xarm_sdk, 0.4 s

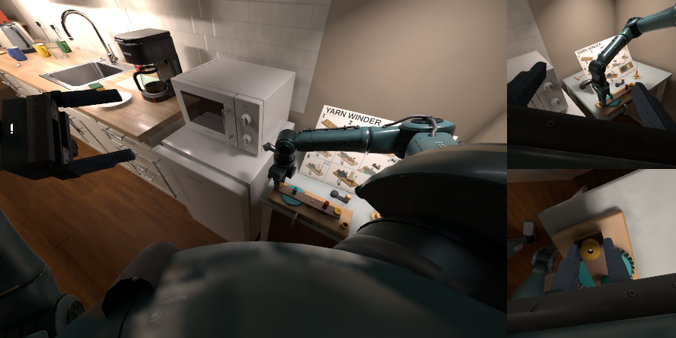R 403 -311 883, 0 -2 -100, 41 -91 1, 31. L 413 51 1260, -2 -100 -7, -92 4 -38, 110. Base. Head -28 49. Camera 99 -36 1419, 59 -31 -75, -46 -89 0
right.set_servo_cartesian([403.4, -310.7, 883.2, 179.2, 0.3, 24.2])
right.set_gripper_position(237)
left.set_servo_cartesian([413.0, 51.0, 1259.7, -100.4, -67.4, -171.5])
left.set_gripper_position(850)
base.move(0.0, 0.0, 0.0)
head.move(-27.5, 48.6)

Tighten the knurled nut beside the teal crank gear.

right.set_servo_cartesian([403.4, -310.7, 883.2, 179.3, 0.3, 15.0])
right.set_gripper_position(141)
left.set_servo_cartesian([413.0, 51.0, 1259.8, -100.4, -67.4, -171.5])
